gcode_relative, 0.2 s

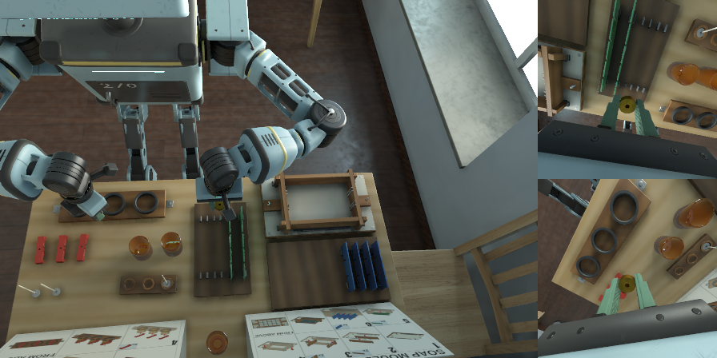R 451 -107 959, 1 0 -100, 65 76 0, 26. L 446 211 959, 0 0 -100, 1 -100 0, 26. Base. Camera 853 200 1914, -44 14 -88, 9 99 11

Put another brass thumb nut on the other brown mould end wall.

T1 G91 G1 X-22.6 Y0.8 Z-0.1 A-0.4 B0.1 C4.5 S0.2
T2 G91 G1 X0.0 Y0.0 Z0.0 A0.0 B0.0 C0.0 S0.0
